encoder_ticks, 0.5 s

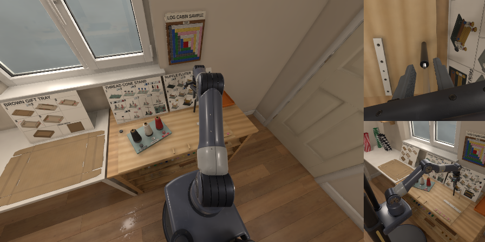R joints 18 65 40 0 75 -121, 669 -193 914, 1 0 -100, 97 23 1, 32. Torso joints 513. Base. Camera 14 130 1533, 60 -19 -78, -31 -95 0
2248,2785,2499,2048,2899,675,32,513,0,0,2048

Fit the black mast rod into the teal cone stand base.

2248,2820,2510,2048,2852,676,32,513,0,0,2048
